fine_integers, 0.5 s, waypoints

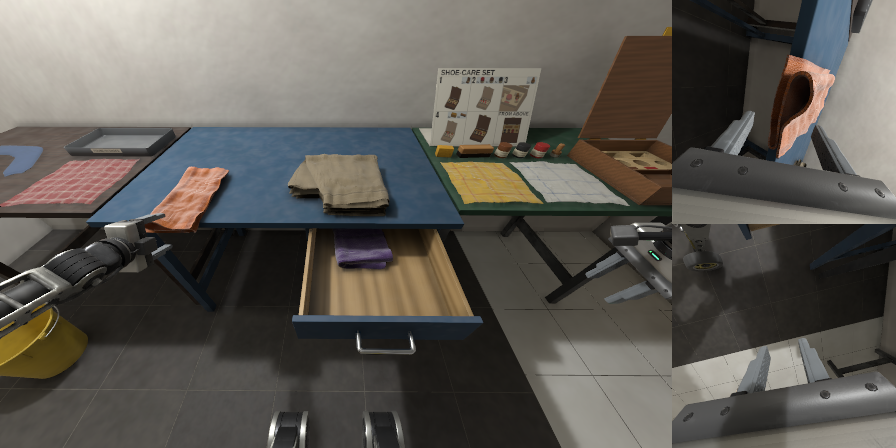R 338 -512 862, 9 0 -100, 100 0 9, 40. L 531 467 802, 88 0 -47, 47 0 88, 79. Base. Head 0 45. Camera 121 0 1245, 71 0 -71, 0 -100 0
33788,-51167,86226,21795,21736,913,3970,53093,46719,80208,15630,15595,9377,7866,0,0,0,-4,7871

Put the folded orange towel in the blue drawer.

33789,-51166,86229,21795,21737,914,3970,58060,47172,78696,15633,15609,9372,8323,12,0,-2,4,7857
